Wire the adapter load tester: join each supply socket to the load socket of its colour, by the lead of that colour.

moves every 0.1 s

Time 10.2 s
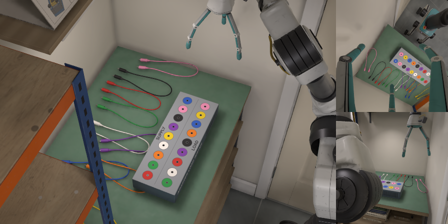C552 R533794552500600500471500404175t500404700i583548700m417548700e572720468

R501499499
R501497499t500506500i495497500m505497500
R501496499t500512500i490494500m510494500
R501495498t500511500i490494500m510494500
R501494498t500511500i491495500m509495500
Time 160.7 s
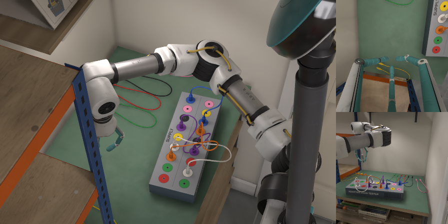C552 R439825465488599511569516429026t500480700i517509699m483509699e523770507

R446537470504491504500
R455550475504492504500
R461558479504493504500
R468557482503495503500
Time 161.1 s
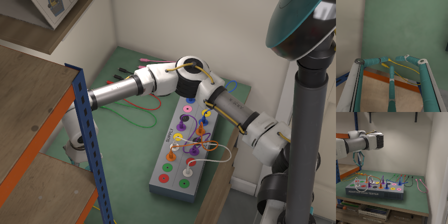C552 R423843457484598514574521437026t500480700i517509699m483509699e510776497

R473552484
R479540487
R485530490
R492516495
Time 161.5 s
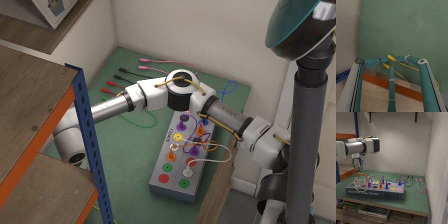C552 R415857453483597514575522438026t500480700i517509699m483509699e503784491

R497507497
hold
hold
hold
R500512499500497500500
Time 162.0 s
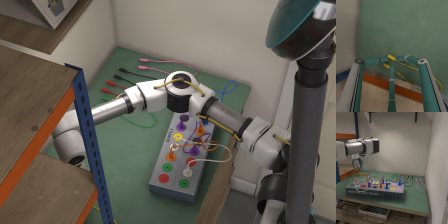C552 R415858453482597514575523438026t500480700i517509699m483509699e503785490

R500524500500495500500
R499528501500495500500
R499521501
R498511501501499501500
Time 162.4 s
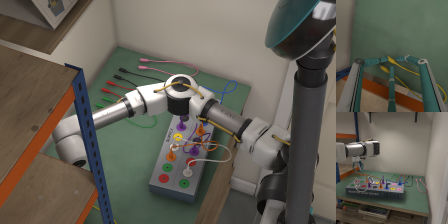C552 R414866453482597513578523442026t500481699i517509699m483509699e503789491

R498506501
R497506502501500501500
R498506502502500501500
R500506501502500502500t500498501
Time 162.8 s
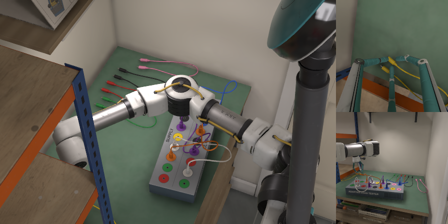C552 R413866453480597514578525442026t500482699i517509699m483509699e503790490

R502505501503500503500i498499500m502499500
R502505501504500505500t500502499i497499499m503499499
R500505502506500507500t500507498i492496497m508496497
R499505502507501508500i493496498m507496498
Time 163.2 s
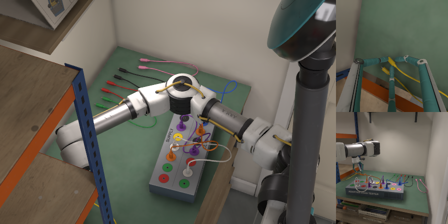C552 R412867454473594519576533444019t500482698i513507698m487507698e504789492

R499504501507501509500
R500503501507501509500m502499500
R501502501507500508500e502495502
R501499501505500506500i497498499m503498499
